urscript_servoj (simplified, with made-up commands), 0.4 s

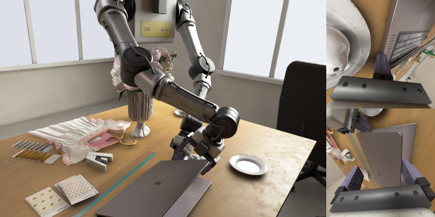R joints 54 23 -70 45 69 -99 -79, 540 -287 125, -49 -8 -87, 86 13 -50, 94. L joints 43 -12 -100 42 80 -20 56, 421 -223 20, 10 -65 -76, 11 -75 65, 0. Torso joints 485. Base. Camera 890 -863 524, -61 72 -33, 75 66 4
right: servoj([0.9346, 0.4041, -1.2156, 0.7803, 1.1963, -1.7323, -1.3737])
right: rq_move(0)
left: servoj([0.7470, -0.2091, -1.7534, 0.7253, 1.3986, -0.3574, 0.9727])
left: rq_move(255)
set_torso([0.485])
set_base([0.000, 0.000, 0.0000])

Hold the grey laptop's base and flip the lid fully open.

right: servoj([0.9654, 0.6056, -1.2790, 1.1769, 1.3728, -1.8707, -1.1618])
left: servoj([0.7290, -0.2382, -1.7448, 0.6624, 1.4302, -0.3615, 0.9197])
left: rq_move(254)
set_base([0.000, 0.000, -0.0004])
